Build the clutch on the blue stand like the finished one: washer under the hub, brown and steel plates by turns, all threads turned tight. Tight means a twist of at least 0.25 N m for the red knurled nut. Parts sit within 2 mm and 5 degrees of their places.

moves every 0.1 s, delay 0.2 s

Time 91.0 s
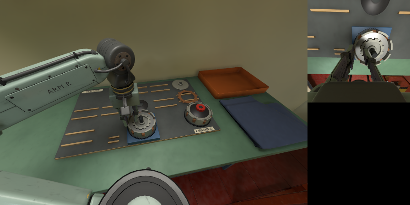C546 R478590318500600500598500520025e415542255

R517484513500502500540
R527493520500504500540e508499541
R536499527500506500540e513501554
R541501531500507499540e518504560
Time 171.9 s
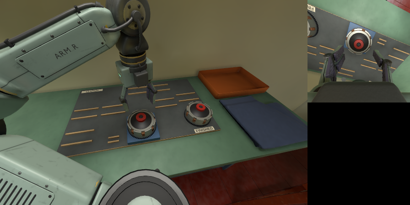C546 R488570320500600500414500450080e418541272

hold
hold
hold
hold
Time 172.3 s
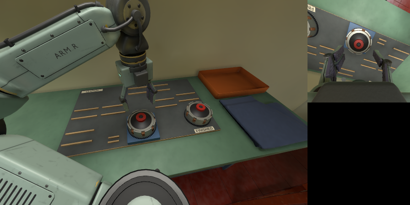C546 R488570320500600500414500450080e418541272

hold
hold
hold
hold
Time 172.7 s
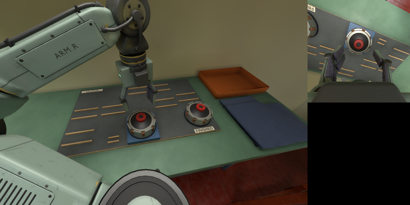C546 R488570320500600500414500450080e418541272

done
